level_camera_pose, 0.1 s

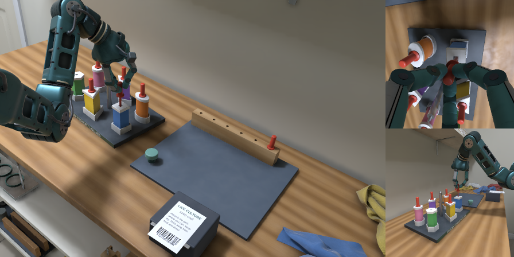R -154 533 869, 19 98 7, -94 20 -29, 9, tips 0 -13 152, 11 6 152, -12 7 152. Base. Camera 711, 6 61 79, 100 -10 0
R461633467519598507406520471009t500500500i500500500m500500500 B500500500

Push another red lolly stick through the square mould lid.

R461639467519598507406520471000t500506497i491495495m510494494
